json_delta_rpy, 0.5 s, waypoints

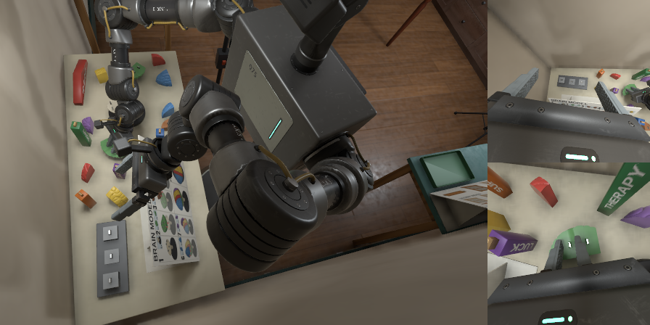R 501 -292 854, 49 8 -87, 15 -99 0, 23. L 513 60 1331, 71 -1 -71, -32 -89 -31, 110. Base. Camera 484 281 1955, -36 -24 -90, -85 48 21

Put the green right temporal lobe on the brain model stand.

{"right": {"position": {"x": 0.0, "y": 0.0, "z": -4.0}, "rotation": {"roll": -0.2, "pitch": -0.1, "yaw": 0.3}, "grip": 0.00}, "left": {"position": {"x": -0.1, "y": 1.0, "z": 0.4}}, "base": {"forward": -0.2, "left": 0.0, "turn_left": 0.0}}
